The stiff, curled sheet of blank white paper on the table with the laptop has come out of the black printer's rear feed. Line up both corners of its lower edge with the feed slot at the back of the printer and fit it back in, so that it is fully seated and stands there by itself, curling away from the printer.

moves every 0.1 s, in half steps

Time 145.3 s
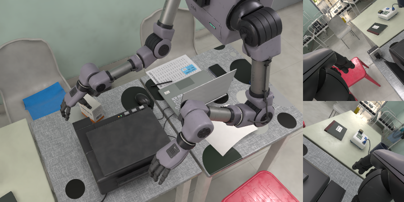C552 R408790467500600500412500452096t515488623i526605624m505606625r484606622l460602603e502729512 L508750379500600500588500548096t515512623i526395624m505394625r484394622l460398603e594735426

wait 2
Lr501511501l500502501
Lr504542494l505524507
Lr505564467l511553495
Lr504553447l512561468
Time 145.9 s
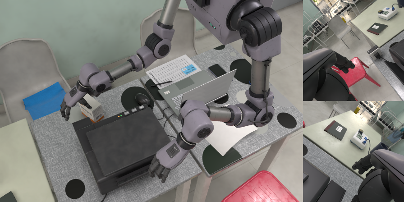C552 R408790467500600500412500452096t515488623i526605624m505606625r484606622l460602603e502729512 L508750379500600500588500548096t515512623i526395624m505394625r487435615l466423610e594735426

Lr501525456l508541453
Lr500504477l502513464
Lr500501493l499499484
Lr500500495l500499494
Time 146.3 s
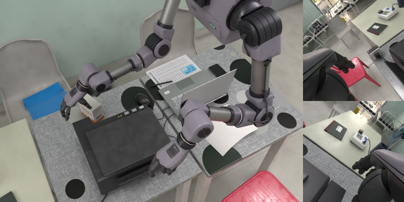C552 R408790467500600500412500452096t515488623i526605624m505606625r484606622l460602603e502729512 L508750379500600500588500548096t515512623i526395624m505394625r489461570l473463564e594735426

R492496506501500502500 Lt500497501i500503501m500504500l500500496
R482492515503502503500 Lt500493501i499507501m500507500
R463482531504502507500 Lt500490501i499510501m500510500
R445474546506504511500 Lt500489501i499511500m500511500
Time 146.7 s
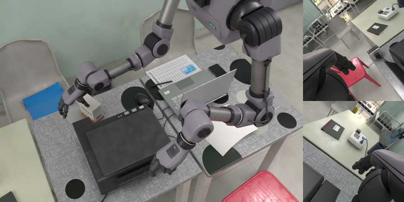C552 R406789469498600501412499453096t515488623i526605624m505606625r484606622l460602603e500729514 L508750379500600500588500548093t515508624i525400626m505399625r489460567l473463560e594735426

R433466558507504512500 Lt500489500i499510500m500511500
R432462562509506511500 Lt500489500i499510500m500511500
R439464555509506511500 Lt500489500i499510500m500511500
R447468549506504511500 Lt500489500i499510500m500511500
